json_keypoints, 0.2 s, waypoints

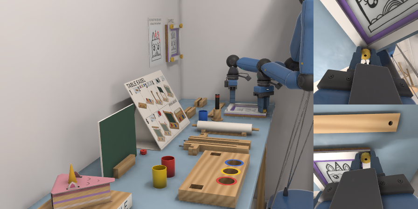R 463 -210 45, 0 0 -100, 15 -99 0, 26. L 279 -26 45, 0 0 -100, -67 -74 0, 24. Base. Camera 144 1917 505, 34 -92 -22, -94 -34 -3
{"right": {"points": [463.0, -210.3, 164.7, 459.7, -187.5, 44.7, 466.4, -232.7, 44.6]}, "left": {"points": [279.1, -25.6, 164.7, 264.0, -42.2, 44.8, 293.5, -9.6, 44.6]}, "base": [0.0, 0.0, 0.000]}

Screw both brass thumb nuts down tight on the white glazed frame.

{"right": {"points": [462.7, -210.3, 163.8, 470.0, -203.1, 43.9, 455.7, -217.1, 43.8]}, "left": {"points": [278.5, -26.6, 163.4, 268.1, -25.3, 43.4, 287.9, -27.7, 43.3]}, "base": [0.4, -0.1, 0.000]}
